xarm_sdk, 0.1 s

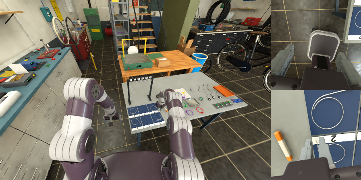R 573 -270 39, -3 -1 -100, -27 96 0, 16. L 380 162 171, 0 0 -100, 0 -100 0, 94. Base. Camera 26 -2 854, 73 -2 -69, -2 -100 0
right.set_servo_cartesian([573.0, -269.9, 39.4, -179.8, -1.7, -164.4])
right.set_gripper_position(145)
left.set_servo_cartesian([380.5, 162.1, 171.1, 179.9, 0.1, 0.0])
left.set_gripper_position(850)
base.move(0.0, 0.0, 0.0)

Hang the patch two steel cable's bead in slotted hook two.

right.set_servo_cartesian([570.2, -269.3, 21.8, -179.6, -1.2, -164.9])
left.set_servo_cartesian([380.6, 162.2, 171.0, 179.9, 0.1, 0.0])
base.move(-0.1, -0.2, 0.0)
